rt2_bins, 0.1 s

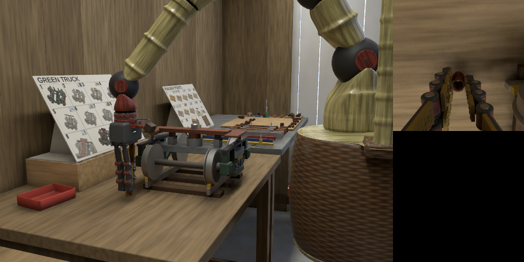R 626 221 50, 0 0 -100, -1 -100 0, 17. Base. Camera 62 1103 364, 37 -92 -16, -93 -37 -1

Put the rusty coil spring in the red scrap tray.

0 128 128 131 128 128 128 235 128 128 128
